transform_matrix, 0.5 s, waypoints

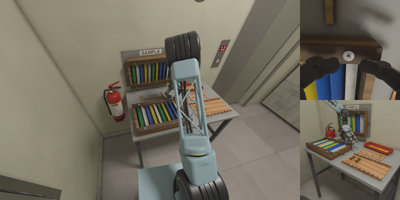R 751 -137 87, 1 0 -100, 10 -99 0, 31, tips 0 -29 158, 30 119 162, 0 26 160, -30 119 162. Base. Camera 21 191 795, 71 -10 -70, -15 -99 0
matrix: 0.995 0.102 0.008 0.751 0.102 -0.995 -0.002 -0.137 0.007 0.003 -1.000 0.087; gripper: 0.031; thumb: 0.000 -0.029 0.158; index: 0.030 0.119 0.162; middle: 0.000 0.026 0.160; ring: -0.030 0.119 0.162
base: 0.000 0.000 0.000

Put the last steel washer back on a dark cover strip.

matrix: 0.853 0.521 0.005 0.765 0.521 -0.853 -0.001 -0.189 0.004 0.004 -1.000 0.120; thumb: 0.000 -0.028 0.158; index: 0.030 0.124 0.158; ring: -0.030 0.124 0.158
